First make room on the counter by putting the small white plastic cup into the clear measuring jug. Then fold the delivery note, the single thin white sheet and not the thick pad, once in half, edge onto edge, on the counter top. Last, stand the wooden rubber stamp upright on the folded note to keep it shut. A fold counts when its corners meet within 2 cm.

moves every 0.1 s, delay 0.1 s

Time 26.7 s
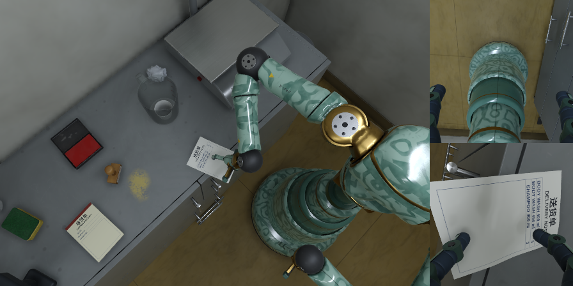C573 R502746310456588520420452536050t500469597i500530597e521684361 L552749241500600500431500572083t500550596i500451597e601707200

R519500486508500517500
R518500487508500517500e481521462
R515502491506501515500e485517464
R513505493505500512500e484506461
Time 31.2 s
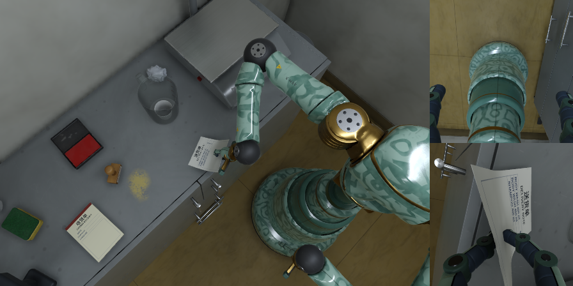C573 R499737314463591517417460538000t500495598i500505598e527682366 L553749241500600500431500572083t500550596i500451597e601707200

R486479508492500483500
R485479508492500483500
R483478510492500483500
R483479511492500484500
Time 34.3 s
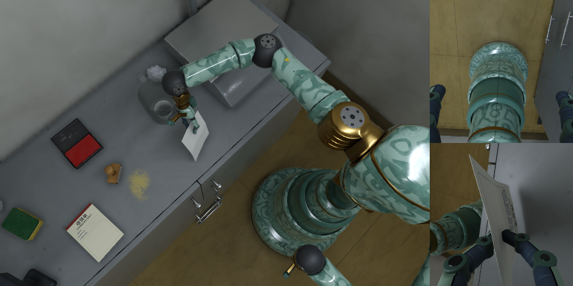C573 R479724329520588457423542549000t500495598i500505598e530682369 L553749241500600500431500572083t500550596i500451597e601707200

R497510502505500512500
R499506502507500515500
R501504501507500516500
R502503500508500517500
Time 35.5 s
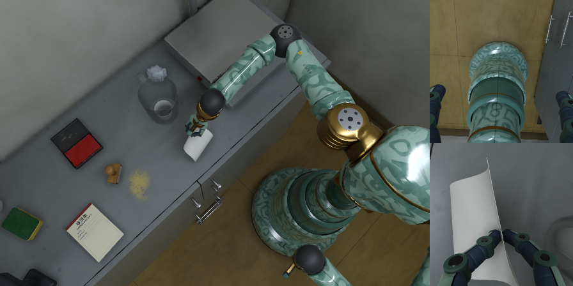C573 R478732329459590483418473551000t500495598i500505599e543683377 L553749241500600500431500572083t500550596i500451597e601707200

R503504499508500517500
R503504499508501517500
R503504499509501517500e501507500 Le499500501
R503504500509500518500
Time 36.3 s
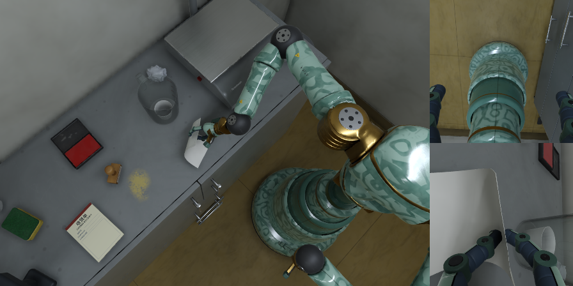C573 R479736329421561502444427539000t500496598i500506599e544686378 L553749241500600500431500572083t500550596i500451597e601707200

R502505499508500518500e478495489
R502506499508500517500e473495485
R503506499508500517500e471497482
R504507499507500514500
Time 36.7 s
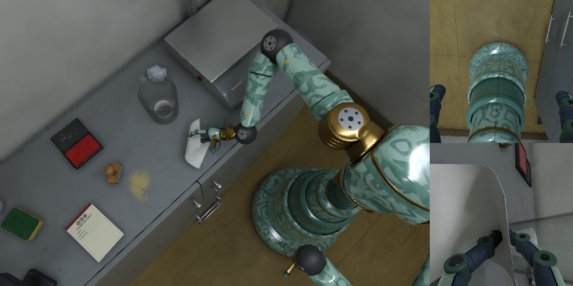C573 R479738329408539508465411530000t500496598i500506599e536685374 L553749241500600500431500572083t500550596i500451597e601707200

R504510498505501511500
R506514498
R508515497501500503500
R506510498
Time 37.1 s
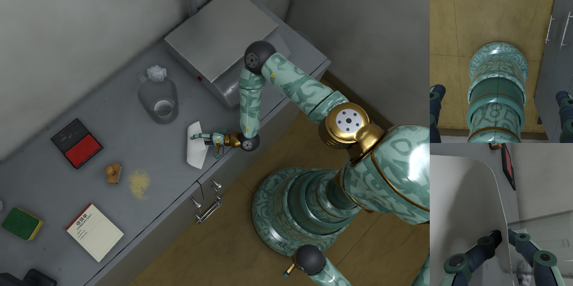C573 R481744328403523510480405524000t500496598i500506599e524686363 L553749241500600500431500572083t500550596i500451597e601707200

hold
hold
hold
R503500494500497499500
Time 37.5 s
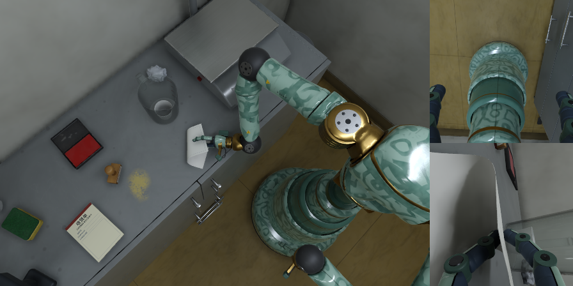C573 R482746328403522510481405523000t500496598i500506599e523687362 L553749241500600500431500572083t500550596i500451597e601707200

R504501488500495498500
R504503486499494498500
R504503488498494497500
R503504493498496495500
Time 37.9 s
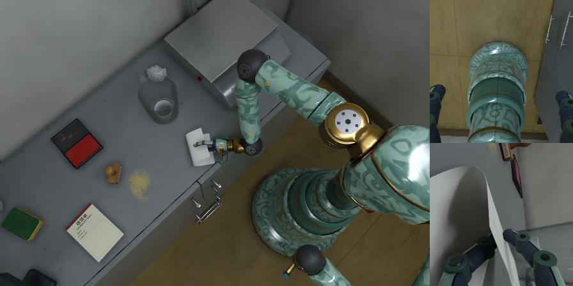C573 R483747323403525503477405523000t500496598i500506599e522687361 L553749241500600500431500572083t500550596i500451597e601707200

R502504498498499493500
R502502500498500495500
R502500500
hold
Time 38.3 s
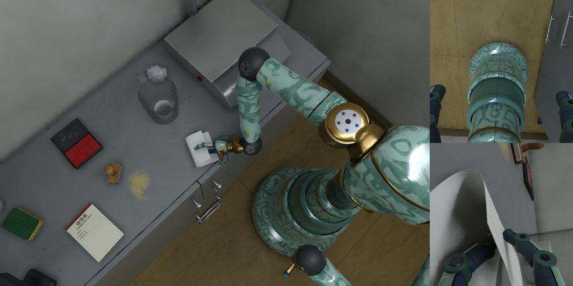C573 R483749322405532500469408525000t500496598i500506599e523687362 L553749241500600500431500572083t500550596i500451597e601707200

hold
R504496502504499500500
R507494503507498500500
R510494504509497500500
R512497505509497500500
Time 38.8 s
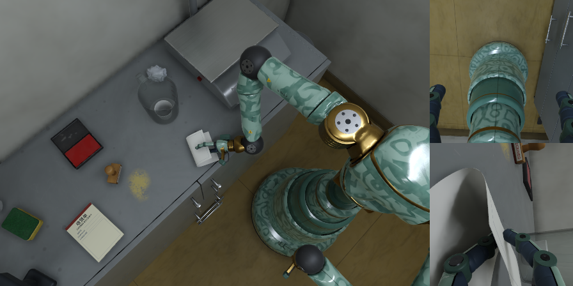C573 R484748322405532501469407520000t500496598i500506599e524686363 L553749241500600500431500572083t500550596i500451597e601707200

R512498505508497500500
R510499504507498500500
R506499502
R503499500
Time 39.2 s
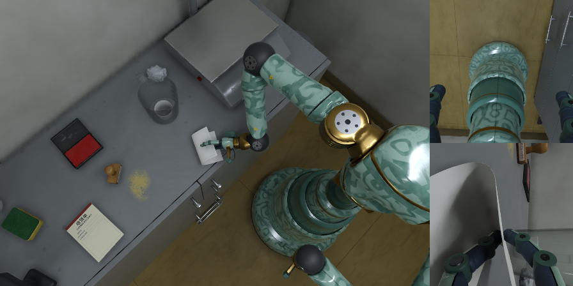C573 R488747324405532501468405507000t500497598i500506599e526686365 L553749241500600500431500572083t500550596i500451597e601707200

hold
hold
R499496499499500504500
R495493498498501508500
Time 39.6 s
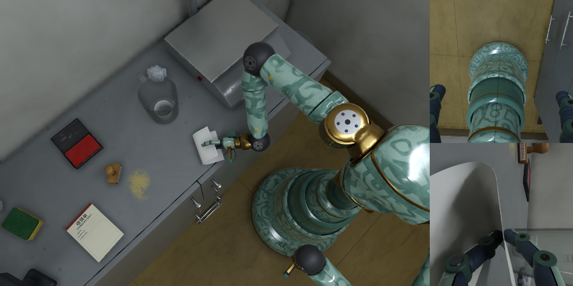C573 R488746324405530501470405507000t500497598i500506599e525686365 L553749241500600500431500572083t500550596i500451597e601707200

R493491497497502511500
R491490496496502512500
R491490496495501513500
R491490496495501513500e493505490
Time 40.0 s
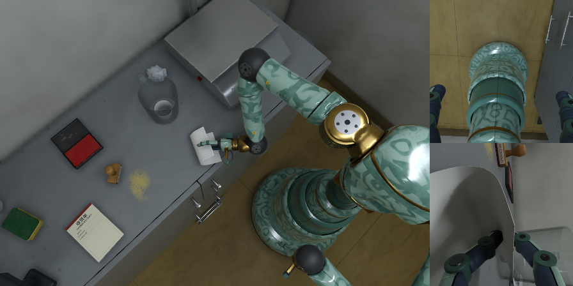C573 R484743323401514502487402513000t500497598i500506599e522687361 L553749241500600500431500572083t500550596i500451597e601707200

R493491496496501511500e495506493
R496493498498501508500e497505495
R498495499499501505500e498503497
hold
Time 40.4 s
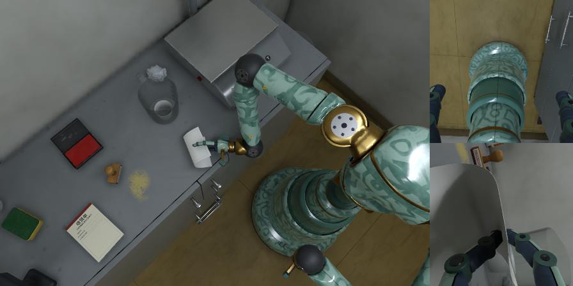C573 R482740322400502503499401517000t500497598i500506599e520689359 L553749241500600500431500572083t500550596i500451597e601707200

hold
hold
R504501499501503501500
R506503498503505503500
R507505496504507504500
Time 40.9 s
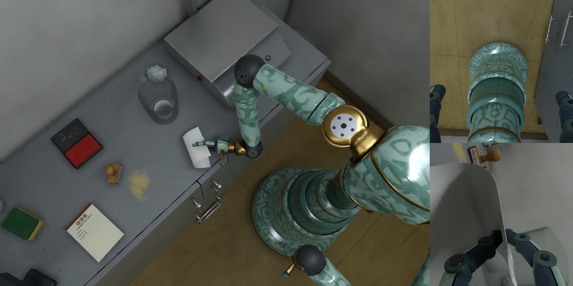C573 R482740322400500506501401516000t500497598i500506599e519691356 L553749241500600500431500572083t500550596i500451597e601707200

R507506496504508503500e493515485
R507507496503508499500e497513491
R505508498502507496500
R503507498501506495500
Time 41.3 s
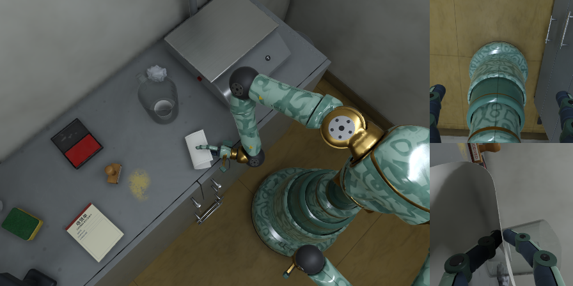C573 R485743320401499517503401511000t500497598i500506599e517696352 L553749241500600500431500572083t500550596i500451597e601707200

R503505498501505495500
hold
hold
R501499500
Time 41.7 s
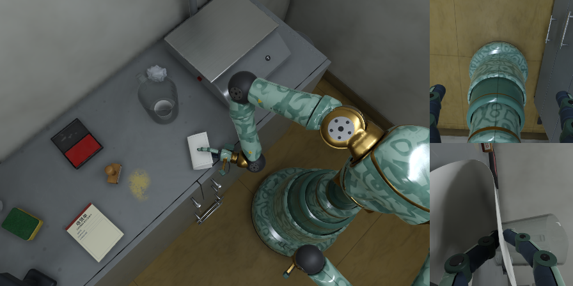C573 R485746320403504522498400509000t500497598i500506599e516697351 L553749241500600500431500572083t500550596i500451597e601707200

hold
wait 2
R502502499501502496500
R502504499502503492500
R503504499502502488500
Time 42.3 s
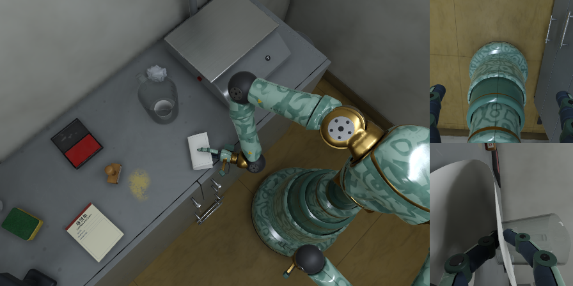C573 R485746320403507524495401509000t500497598i500506599e516697350 L553749241500600500431500572083t500550596i500451597e601707200

R503504499503501485500
R502503499503500483500
R502502499503500483500
R502502500502500487500
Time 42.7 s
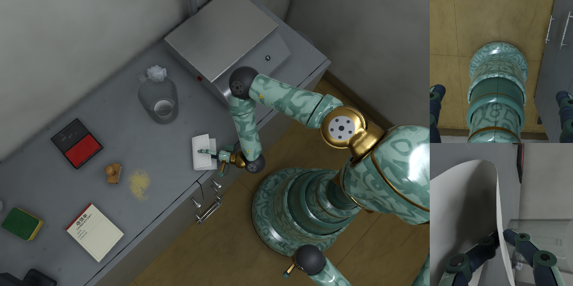C573 R486749319408530526470405504000t500497598i500506599e517693354 L553749241500600500431500572083t500550596i500451597e601707200

R502501500502500491500
R501500500
hold
hold
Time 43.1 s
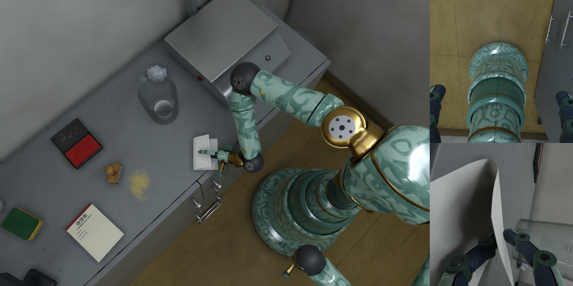C573 R486750319411537527462407502000t500497598i500506599e517692355 L553749241500600500431500572083t500550596i500451597e601707200

hold
R495499503500500497500
R489498505501501494500
R486498506501501494500
R486498506501501493500
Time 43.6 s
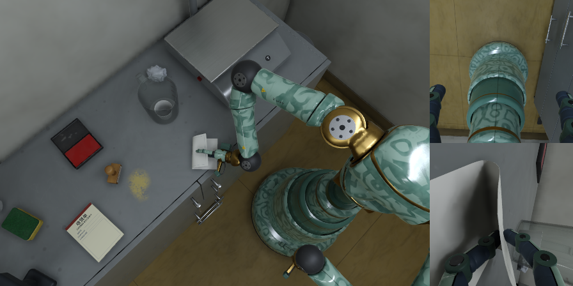C573 R483749321413541528457410502000t500497598i500506599e518690356 L553749241500600500431500572083t500550596i500451597e601707200

R485498506501501493500
R486498506501501493500
R487498506501500494500
R489498505501500495500
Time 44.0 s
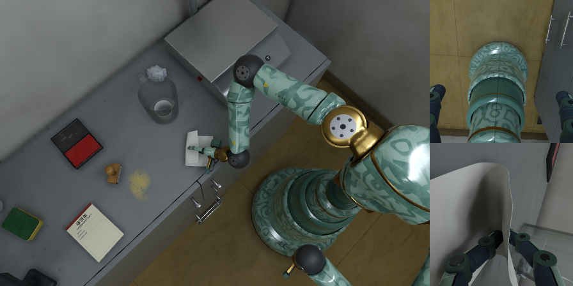C573 R477749323418549529450414501000t500497598i500506599e519688358 L553749241500600500431500572083t500550596i500451597e601707200

hold
R499499500
hold
hold
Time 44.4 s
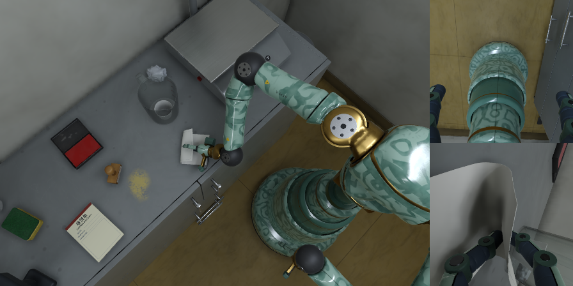C573 R473749324420552530446416500000t500497598i500506599e520687359 L553749241500600500431500572083t500550596i500451597e601707200

R503497500500500503500
R504496500499501507500
R505495500498501512500
R505495500498500515500
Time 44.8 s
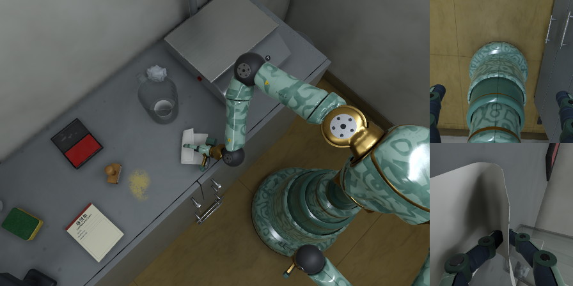C573 R474748324417547530452413502000t500497598i500506599e520687359 L553749241500600500431500572083t500550596i500451597e601707200

R506494500498500516500
R506494500497500517500
R507494499497500517500
R509496499497500516500
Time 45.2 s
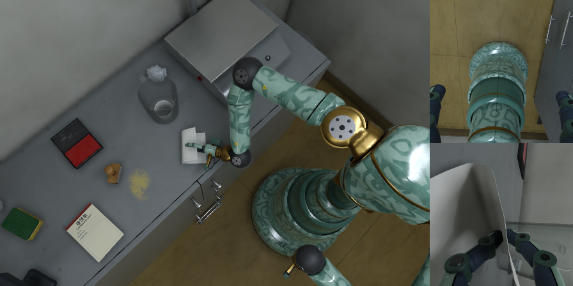C573 R476746324408527528474404505000t500497598i500506599e519690357 L553749241500600500431500572083t500550596i500451597e601707200

R511498499498500515500
R512499499498500514500
R511500500498500511500
R508500500499499507500
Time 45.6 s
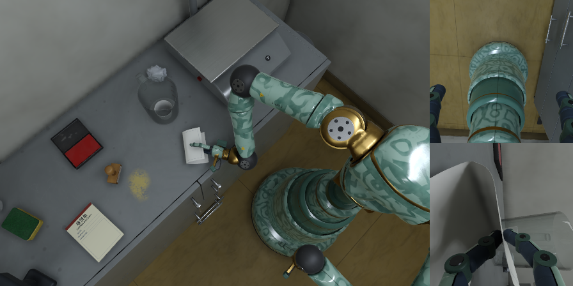C573 R480745323404507528496401509000t500497598i500506599e517695353 L553749241500600500431500572083t500550596i500451597e601707200

R505499500500500504500
hold
hold
hold
R501500500500496494500t500504497i500490495
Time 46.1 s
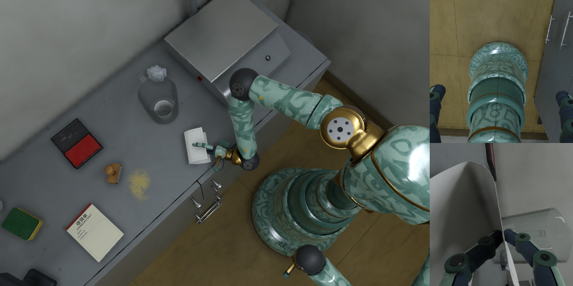C573 R481745323404503527499400509000t500497598i500506599e517696352 L553749241500600500431500572083t500550596i500451597e601707200

R502501501501491487500t500493499i500502498
R503500502501490485500t500482499i500515498
R503500501501490485500t500479500i500521499
R503500500501490485500
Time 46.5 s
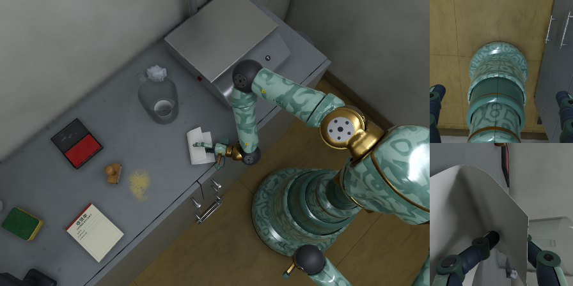C573 R482746324403520517481402507016t500485597i500512597e521689359 L553749241500600500431500572083t500550596i500451597e601707200

R503500501501490486500i500510499
R503500502500491486500
R503500501500491486500
R504500501501491487500
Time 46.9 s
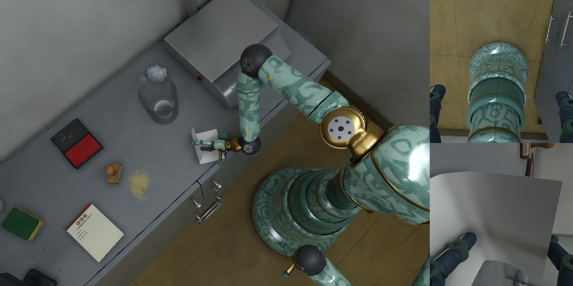C573 R482747324408540504460408502040t500474597i500525597e526683366 L553749241500600500431500572083t500550596i500451597e601707200

R504500501501491487500e514490513
R504500502501491487500
R504500502500492488500
R504499502500493490500
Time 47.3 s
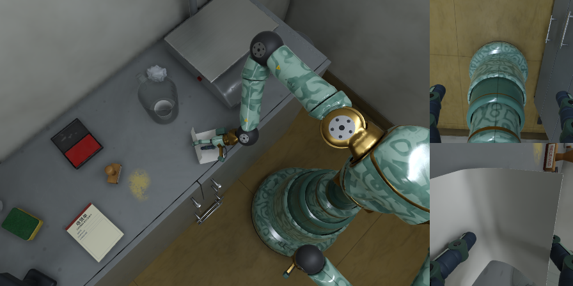C573 R484748324418557493443418494041t500474597i500526597e532678371 L553749241500600500431500572083t500550596i500451597e601707200

R504500501501494491500
R504500501501496495500
R503500501500498498500
hold
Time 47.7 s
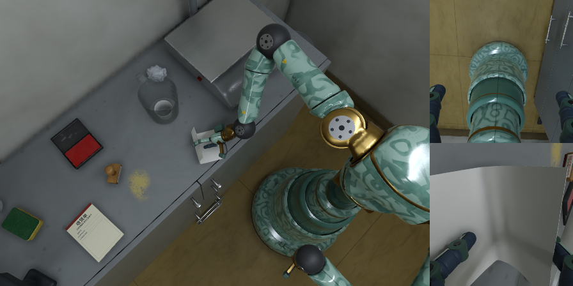C573 R485748325425565488436424489041t500474597i500526597e534676372 L553749241500600500431500572083t500550596i500451597e601707200

hold
R503498500501501493500t500494499i500505500
R504497500503501485500t500483499i500517500
R505497501503499483500t500483500i500519500
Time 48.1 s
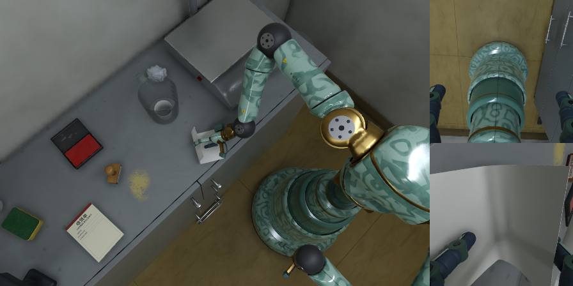C573 R485748325430571489430429489047t500471597i500528597e534674372 L553749241500600500431500572083t500550596i500451597e601707200

R505497501502498484500t500486500
R505498501502498487500t500487498
R504499500502498490500t500489497
R504499501502497492500t500491497
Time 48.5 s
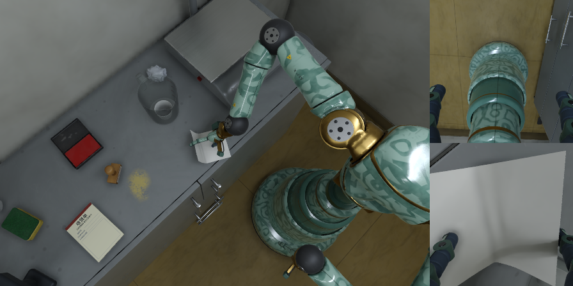C573 R487747325446583490418445485076t500457597i500545597e535671372 L553749241500600500431500572083t500550596i500451597e601707200

R505499502501497493500
R505499502501498495500t500501501
R504499501501498496500t500504502
R504500501501498497500t500505502
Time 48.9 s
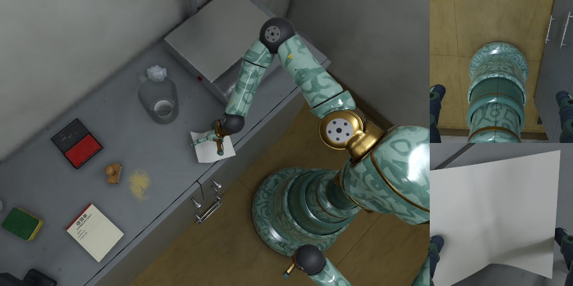C573 R489747326456589490413454480083t500450595i500545597e535669372 L553749241500600500431500572083t500550596i500451597e601707200

R504500501500497499500
R504500502500497499500
R504500502
R503500501500499501500
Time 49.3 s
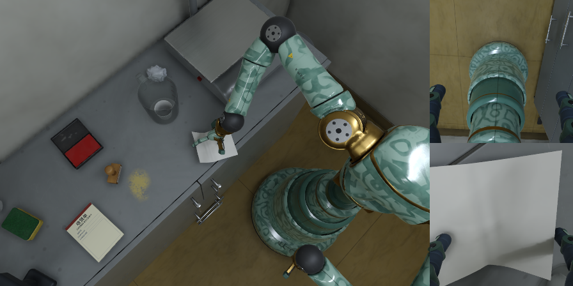C573 R490748326458590489413457477080t500454597i500545597e535669372 L553749241500600500431500572083t500550596i500451597e601707200

R503501500499499503500
hold
R502501500500500501500
R500502500501501498500
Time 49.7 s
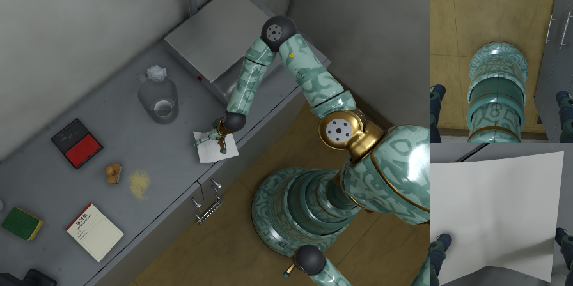C573 R490748327457589488414455476080t500455597i500546597e536669372 L553749241500600500431500572083t500550596i500451597e601707200

R499504500502500494500
R497505499503500490500
R497506499503500488500
R497506499503500487500
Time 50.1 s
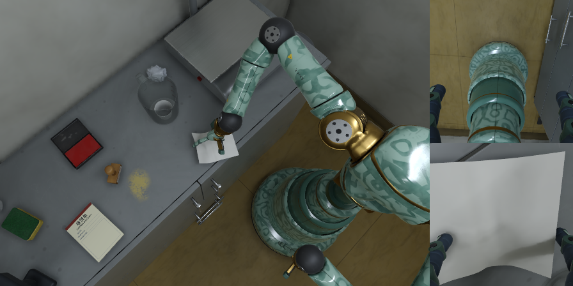C573 R490749326464593490410463475080t500455597i500546597e533669371 L553749241500600500431500572083t500550596i500451597e601707200

R498506499504500487500
R498506499504500488500
R499505500503500489500
R500504500502500491500
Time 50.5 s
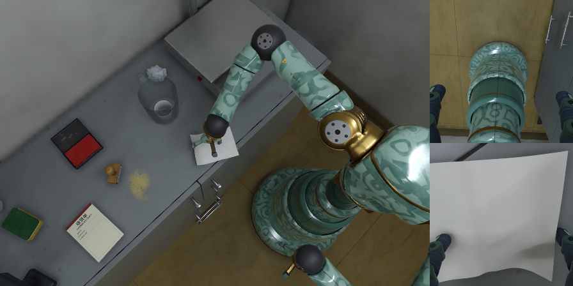C573 R488751326483598496405482474081t500454596i500546597e529673368 L553749241500600500431500572083t500550596i500451597e601707200

R501503499501500494500
hold
hold
Rt500501500
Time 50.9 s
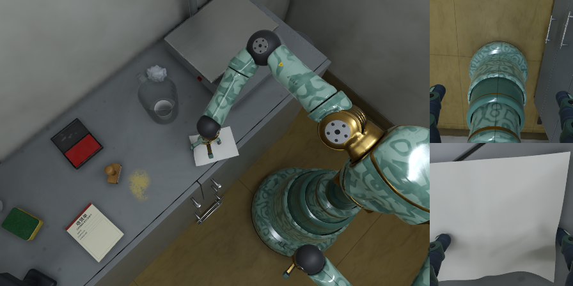C573 R488753326492600498404492474081t500454596i500546597e527675367 L553749241500600500431500572083t500550596i500451597e601707200

hold
R501500500500500500500
R500499500500500499500
R499498499501500497500
R496497498501500496500
R494496498501500497500
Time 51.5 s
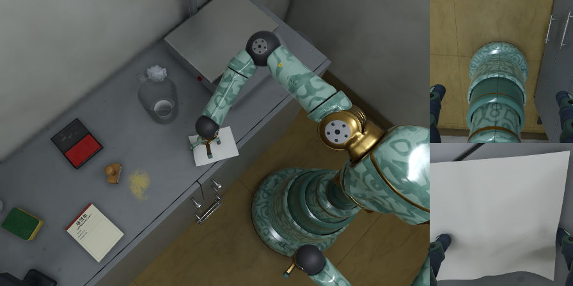C573 R488752326495600498404495474081t500454596i500546597e527676366 L553749241500600500431500572083t500550596i500451597e601707200

R495494498501500498500
R497492498501500498500
R501491499
R506491500
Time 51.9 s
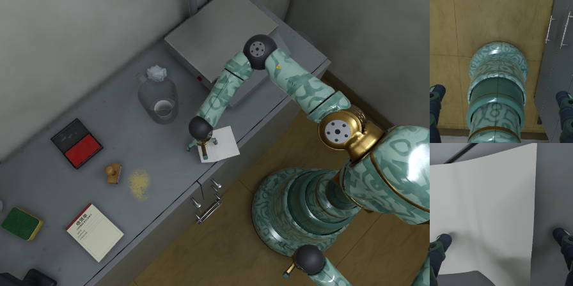C573 R485750325499600500404499474080t500455596i500546597e525677365 L553749241500600500431500572083t500550596i500451597e601707200

R512494502
R516498503
R517503503
R516506503
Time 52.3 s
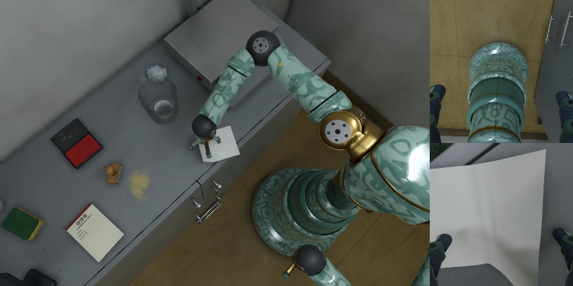C573 R489748326499600500404499474080t500455596i500546597e527675367 L553749241500600500431500572083t500550596i500451597e601707200

R512506503
R508504502
R504502501
hold
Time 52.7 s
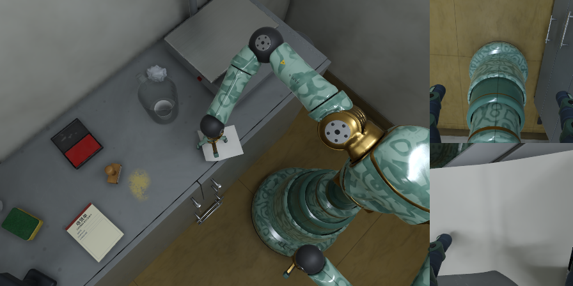C573 R494751327499600500404499474080t500455596i500546597e528673368 L553749241500600500431500572083t500550596i500451597e601707200

hold
hold
R499500498500499500500t500496500i500504500
R496502497500498501500
R496503497i500502500
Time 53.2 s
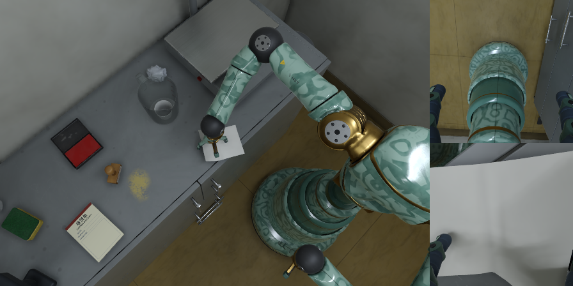C573 R493752326499600500404499473083t500452596i500548597e528674367 L553749241500600500431500572083t500550596i500451597e601707200

R498503498499500501500
R499502499499500501500
R500502500
R501501500500500501500
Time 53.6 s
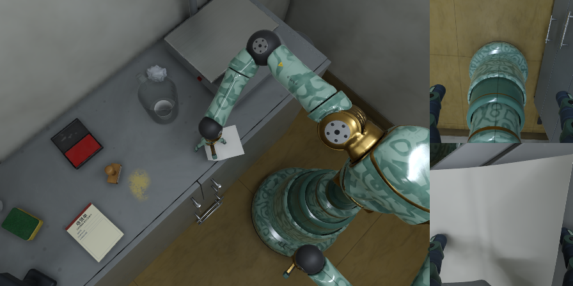C573 R492753326498600499404498472083t500450596i500549597e527675367 L553749241500600500431500572083t500550596i500451597e601707200

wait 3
Rt500501501
Rt500504501i500495500
R503499500500500502500t500506500
R506499501499500503500i500495500
